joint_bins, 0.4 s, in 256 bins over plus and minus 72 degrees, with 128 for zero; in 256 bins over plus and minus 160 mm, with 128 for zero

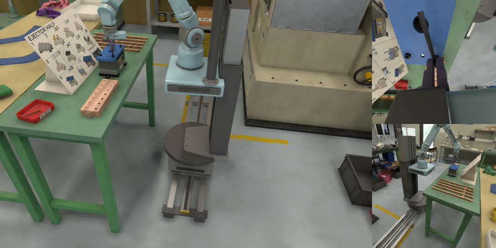R joints -30 23 -18 118 3 46 66, 471 125 973, 1 5 -100, -97 -25 -3, 5. Torso joints 514. Base. Camera 17 1475 1597, 2 -78 -63, -100 -7 4

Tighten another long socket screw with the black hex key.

122 128 121 130 133 126 151 0 128 128 128 128
